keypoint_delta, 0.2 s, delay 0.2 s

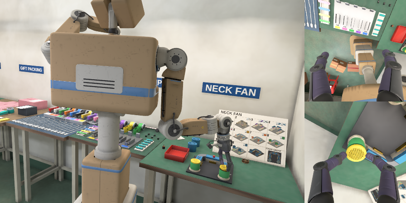R 402 484 965, 20 98 1, -11 1 99, 45, tips 0 -28 145, 0 33 146. L -235 99 1321, 0 100 0, 99 0 -16, 126, tips 0 75 146, 0 -74 147. Base. Camera 558, 1 18 98, 100 -7 0

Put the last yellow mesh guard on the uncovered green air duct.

R500507500501499495500499504t500498500i500502500 L500500500
